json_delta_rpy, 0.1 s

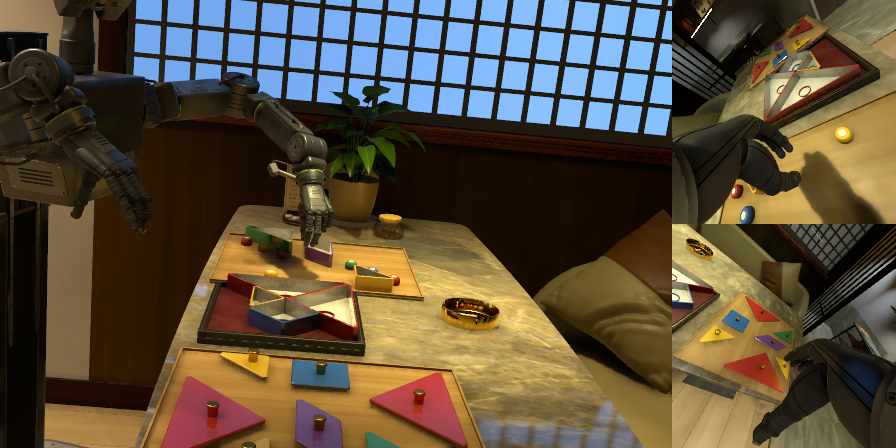R 365 -441 263, 0 0 -100, 100 0 0, 81, tips 13 -10 103, 18 89 104, 3 90 105, -11 90 102, -24 88 86. L 467 246 91, -3 3 -100, -57 82 5, 25, tips 13 -21 104, 20 -58 106, 6 -58 105, -8 -34 55, -18 -33 50. Base. Camera 881 -1416 539, -20 95 -23, 97 23 10

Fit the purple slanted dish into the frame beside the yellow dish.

{"left": {"position": {"x": 2.0, "y": 21.1, "z": -0.3}, "rotation": {"roll": 0.3, "pitch": 0.3, "yaw": 6.3}}}
